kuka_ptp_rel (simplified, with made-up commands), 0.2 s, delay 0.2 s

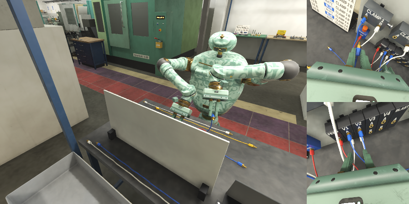R joints 113 11 -112 88 -141 79 -110, 625 -29 147, 65 -5 -76, -8 -100 -1, 31. L joints 129 27 -108 104 -136 103 -114, 573 149 273, 59 25 -76, 38 -92 -1, 15. Torso joints 305. Base. Camera 1212 276 701, -68 -52 -52, -60 80 -1

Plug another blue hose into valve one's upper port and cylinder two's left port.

R: PTP_REL {A1 3.89, A2 5.05, A3 -1.26, A4 8.51, A5 -0.57, A6 4.55, A7 3.85}
L: PTP_REL {A1 -4.18, A2 -3.67, A3 2.38, A4 -5.81, A5 -0.87, A6 -3.96, A7 -4.95}
L: GRIP(7.4)
